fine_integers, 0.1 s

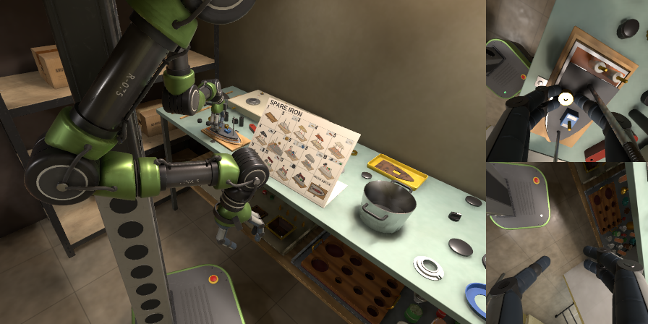R 161 -217 152, 31 1 -95, 95 4 31, 49, tips 0 -34 146, 12 32 147, -12 32 147. L 286 552 58, -1 -1 -100, 67 74 -2, 19, tips 0 19 146, 12 -17 147, -12 -17 146. Base. Camera -28 -694 775, 28 76 -59, 95 -31 4
16084,-21693,15199,20131,20947,3281,4927,0,-3392,14581,1152,3245,14669,-1152,3246,14669,28630,55232,5767,-11308,-29279,266,1884,0,1890,14575,1151,-1687,14677,-1151,-1721,14635,0,0,0

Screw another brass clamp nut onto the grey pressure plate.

16089,-21684,15195,20128,20944,3281,4953,0,-3419,14585,1152,3282,14674,-1152,3282,14674,28739,55250,5728,-10408,-29609,138,1384,0,1828,14561,1151,-1187,14677,-1151,-1321,14635,-8,10,0
